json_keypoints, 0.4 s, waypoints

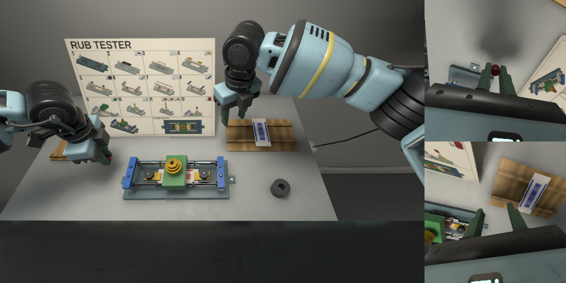R 520 -61 122, 0 0 -100, 48 -88 0, 47. L 417 306 65, 1 1 -100, 99 14 1, 17. Base. Head 0 56. Camera 169 0 513, 56 0 -83, 0 -100 0
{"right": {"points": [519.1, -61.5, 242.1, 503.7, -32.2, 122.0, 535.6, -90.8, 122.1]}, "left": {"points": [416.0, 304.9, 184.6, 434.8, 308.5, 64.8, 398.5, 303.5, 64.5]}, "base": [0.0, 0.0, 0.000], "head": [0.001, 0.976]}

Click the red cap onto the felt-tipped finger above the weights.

{"right": {"points": [519.2, -61.5, 242.0, 503.7, -32.2, 122.0, 535.7, -90.8, 122.1]}, "left": {"points": [394.5, 222.0, 231.8, 402.2, 229.6, 111.9, 387.5, 215.4, 111.8]}, "base": [0.0, 0.1, 0.000], "head": [0.000, 0.975]}
